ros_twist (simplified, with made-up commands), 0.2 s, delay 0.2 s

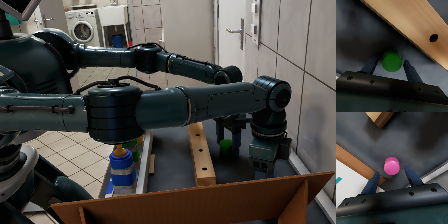R 617 -214 87, 0 0 -100, 49 87 0, 69. L 582 33 45, 0 0 -100, -39 92 0, 68. Base. Camera 434 -766 509, -3 92 -39, 100 -1 -8

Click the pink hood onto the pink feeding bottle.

right_twist: {linear: {x: 0.000, y: 0.000, z: 0.000}, angular: {x: 0.00, y: 0.00, z: 0.00}}
right_gripper: {position: 0.069}
left_twist: {linear: {x: 0.001, y: -0.001, z: -0.009}, angular: {x: 0.01, y: 0.02, z: 0.00}}
left_gripper: {position: 0.044}
cmd_vel: {linear: {x: 0.000, y: 0.000}, angular: {z: 0.00}}
